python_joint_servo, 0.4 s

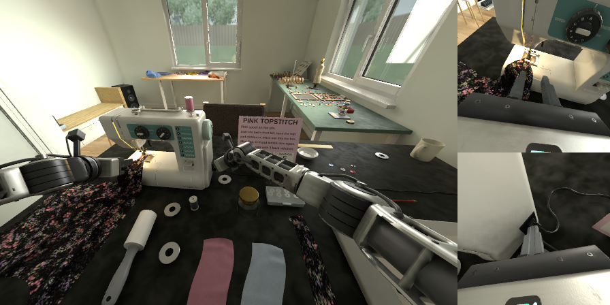R joints 68 -1 -76 47 -114 37 -3, 639 112 56, 49 55 -68, 75 -67 0, 0. L joints 95 90 -110 123 25 -40 -109, 492 400 166, 86 8 -50, 8 -100 -2, 31. Torso joints 337. Base. Head 6 34. Camera 128 9 478, 82 8 -56, 10 -99 0
right.servo_j([1.180, -0.019, -1.325, 0.821, -1.996, 0.653, -0.046])
right.gripper.move(0.000)
left.servo_j([1.660, 1.577, -1.918, 2.141, 0.428, -0.697, -1.908])
left.gripper.move(0.031)
torso.move(0.337)
base.move(0.000, 0.000, 0.000)
head.move(0.100, 0.601)

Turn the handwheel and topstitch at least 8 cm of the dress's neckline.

right.servo_j([1.181, -0.027, -1.323, 0.811, -1.996, 0.644, -0.049])
left.servo_j([1.554, 1.449, -1.965, 1.808, 0.340, -0.364, -1.897])
head.move(0.100, 0.599)
